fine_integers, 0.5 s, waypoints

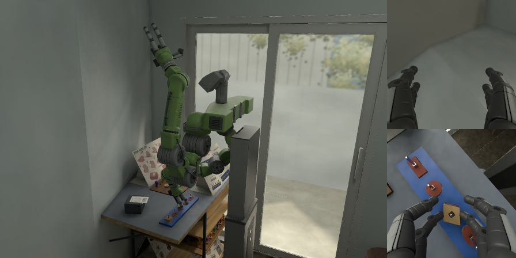R 321 -123 59, -24 -30 -92, -78 63 0, 48, tips 18 -32 147, 18 32 147, -18 23 150, -18 -23 150. L 262 287 1100, 66 -31 68, 26 -76 -60, 126, tips 18 74 147, 18 -74 147, -18 -74 147, -18 74 147. Base. Camera -486 1486 1099, 40 -87 -28, -91 -42 2
32053,-12305,5885,12000,-24994,2397,4823,1842,-3226,14690,1842,3197,14677,-1842,2303,15018,-1842,-2327,14970,26190,28729,110043,-8410,7049,-24320,12610,1842,7397,14660,1842,-7395,14661,-1842,-7394,14661,-1842,7401,14658,0,0,0

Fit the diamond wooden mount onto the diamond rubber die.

31977,-12323,4571,12000,-25014,2401,4843,1842,-3174,14630,1842,3218,14682,-1842,1042,14710,-1842,-1143,14726,26182,28728,110044,-8420,7049,-24320,12610,1842,7401,14657,1842,-7408,14653,-1842,-7408,14653,-1842,7409,14653,5,1,1
